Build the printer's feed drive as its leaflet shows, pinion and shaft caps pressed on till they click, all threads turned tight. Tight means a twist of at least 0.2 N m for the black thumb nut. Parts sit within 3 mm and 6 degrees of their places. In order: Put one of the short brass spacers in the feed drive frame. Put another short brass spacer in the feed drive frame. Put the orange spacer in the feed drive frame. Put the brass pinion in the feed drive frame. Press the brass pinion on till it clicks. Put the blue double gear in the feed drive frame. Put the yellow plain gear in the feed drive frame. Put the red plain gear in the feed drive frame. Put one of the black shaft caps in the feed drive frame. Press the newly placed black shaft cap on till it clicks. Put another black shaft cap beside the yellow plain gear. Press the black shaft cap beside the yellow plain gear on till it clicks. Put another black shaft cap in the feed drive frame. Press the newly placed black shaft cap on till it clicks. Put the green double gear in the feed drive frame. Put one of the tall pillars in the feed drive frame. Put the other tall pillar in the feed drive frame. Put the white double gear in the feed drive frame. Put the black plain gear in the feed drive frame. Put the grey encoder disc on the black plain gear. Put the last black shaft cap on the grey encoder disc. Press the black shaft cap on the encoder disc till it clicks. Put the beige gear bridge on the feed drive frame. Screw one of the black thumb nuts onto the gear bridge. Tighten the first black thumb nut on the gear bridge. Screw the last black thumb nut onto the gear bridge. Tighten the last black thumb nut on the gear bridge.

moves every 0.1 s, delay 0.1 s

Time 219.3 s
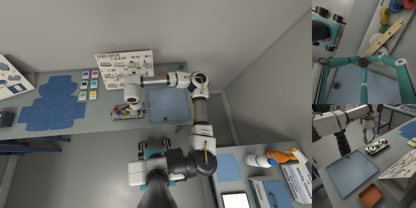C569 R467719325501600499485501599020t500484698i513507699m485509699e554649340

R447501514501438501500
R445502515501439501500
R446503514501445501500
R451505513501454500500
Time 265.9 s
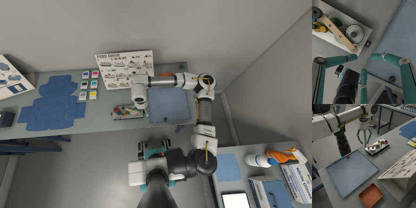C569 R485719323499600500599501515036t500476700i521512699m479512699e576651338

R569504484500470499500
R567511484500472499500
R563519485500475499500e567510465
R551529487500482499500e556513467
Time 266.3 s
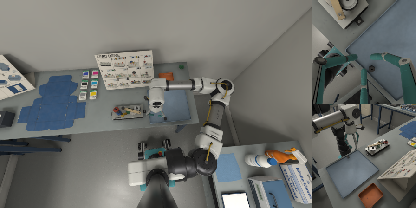C569 R508721319499600501588501547036t500476700i521512699m479512699e598654329

R537536491500488499500
R522535494
R510528497
R503517498
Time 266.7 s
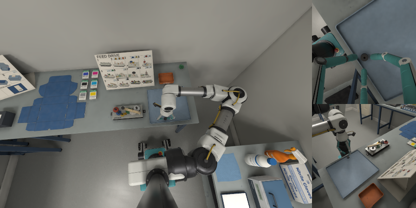C569 R519733316499600500581500559036t500476700i521512699m479512699e608659322

hold
hold
hold
hold
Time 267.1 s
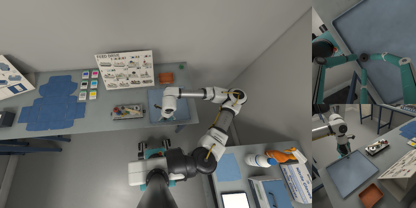C569 R520736316500600500581500559036t500476700i521512699m479512699e608660322

R499504499
R498509499
R498514499
R498516499
R499515499
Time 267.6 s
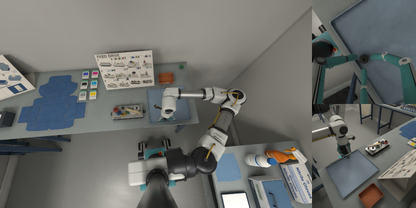C569 R520739316500600500581500559036t500476700i521512699m479512699e608662322

R499512499
R499508499
hold
hold
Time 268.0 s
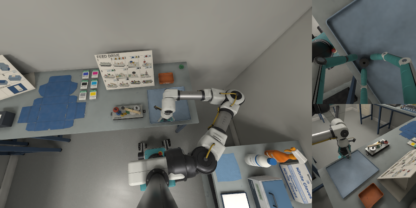C569 R520743316500600500581500559036t500476700i521512699m479512699e608664322

hold
hold
Rt500505500i496498500m504498500
hold
Rt500505500i496498500
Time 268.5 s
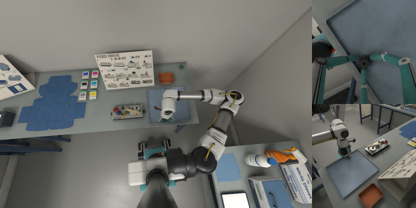C569 R520743316500600500581500559029t500480700i518510699m482511699e608664322

Rt500505500i496498500m503498500
Rt500505500i496498500m503498500
Rt500505500i496498500m503498500
Rt500502499i497498499
Rt500506497i492495497m508495497
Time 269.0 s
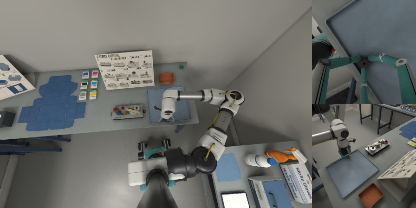C569 R520743316500600500581500559022t500484700i515509700m484510700e608664322

Rt500510496i487492495m513492495
Rt500511496i486492494m514492494
R499494499t500510497m514492495
R499486499
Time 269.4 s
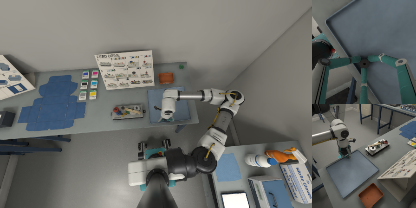C569 R520743316500600500581500559020t500485699i514508699m485509699e608664322

R497473499i487493495
R493459500
R483450501500495499500e485475513
R470448504499487499500e471473521
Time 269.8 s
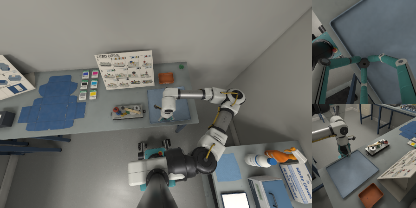C569 R519735316499600501581500559020t500485699i514508699m485509699e606659324

R458455506499473499500e460476526
R452467507500457500500e454484525
R451479507500445500500e454491523
R453488506500438500500e456496519
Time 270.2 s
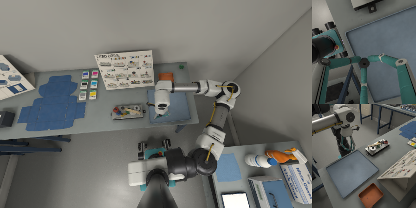C569 R506721318500600500558500582020t500485699i514508699m485509699e591652332

R455494506500436500500e458499516
R456497506500435500500
R456500506500435501500
R455501507500435501500
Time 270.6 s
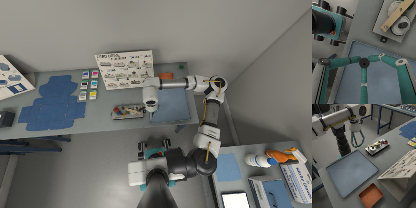C569 R492719321501600500490500599020t500485699i514508699m485509699e576652338

R453503507501437501500
R452505507501440501500
R457508506501451500500
R469511504501468500500
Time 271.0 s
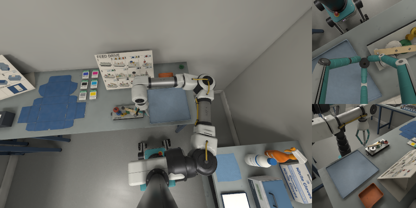C569 R477720324500600500428500569020t500485699i514508699m485509699e562654340

R481510502501483500500
R491507500
hold
hold
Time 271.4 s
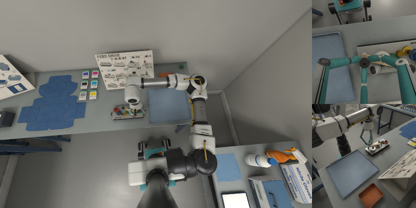C569 R471724325500600500415500553020t500485699i514508699m485509699e558655341

hold
R500499499
hold
R500501498
R500503498499500500500
R500505498t500509498i486494495m514492495
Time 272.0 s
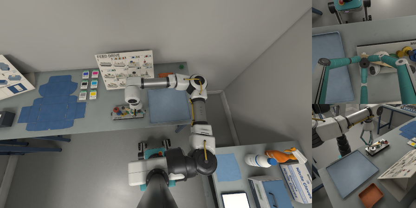C569 R471724325500600501415500553020t500485699i514508699m485509699e558655341

R499505498
R499505499
R499505499
R499505499
